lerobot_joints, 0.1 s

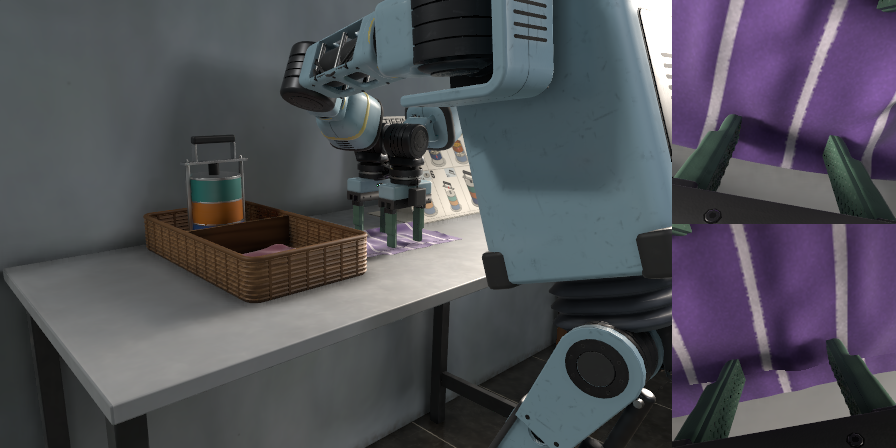R joints 101 20 -111 109 75 -71 98, 370 -56 18, 0 -2 -100, -8 -100 2, 66. L joints 102 -5 -113 68 93 -67 -111, 478 -65 17, 0 1 -100, 7 100 1, 66. Torso joints 469. Base. Camera -365 800 304, 73 -65 -22, -67 -74 0
{"right_j1.pos": 101.0, "right_j2.pos": 20.0, "right_j3.pos": -111.3, "right_j4.pos": 109.5, "right_j5.pos": 74.9, "right_j6.pos": -71.4, "right_j7.pos": 97.9, "right_grip.pos": 60, "left_j1.pos": 102.4, "left_j2.pos": -4.9, "left_j3.pos": -112.9, "left_j4.pos": 67.7, "left_j5.pos": 93.0, "left_j6.pos": -67.4, "left_j7.pos": -111.2, "left_grip.pos": 60, "t1.pos": 469.3, "forward.pos": 0.0, "left.pos": 0.0, "turn_left.pos": 0.0}

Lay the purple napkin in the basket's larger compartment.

{"right_j1.pos": 100.7, "right_j2.pos": 19.9, "right_j3.pos": -111.4, "right_j4.pos": 109.3, "right_j5.pos": 74.6, "right_j6.pos": -71.3, "right_j7.pos": 98.0, "right_grip.pos": 60, "left_j1.pos": 102.1, "left_j2.pos": -4.9, "left_j3.pos": -113.0, "left_j4.pos": 67.5, "left_j5.pos": 92.8, "left_j6.pos": -67.2, "left_j7.pos": -111.1, "left_grip.pos": 60, "t1.pos": 469.4, "forward.pos": 0.0, "left.pos": 0.0, "turn_left.pos": 0.0}
